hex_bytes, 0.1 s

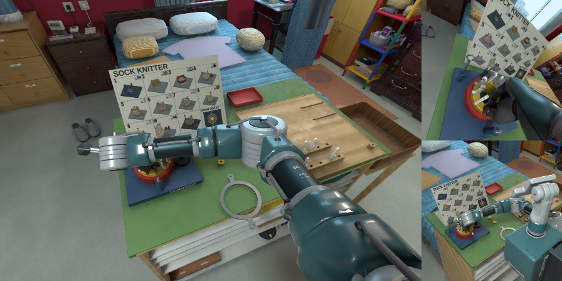R -207 551 396, -1 100 0, 15 0 99, 0, tips 15 37 124, 16 57 126, 7 44 71, -10 40 63, -21 39 57. Base. Head -20 47. Camera 648, 0 73 68, 100 0 0

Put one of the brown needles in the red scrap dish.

7F57FF7A2800800800FF7800800800800800800800800800800800800800800800800800800800800
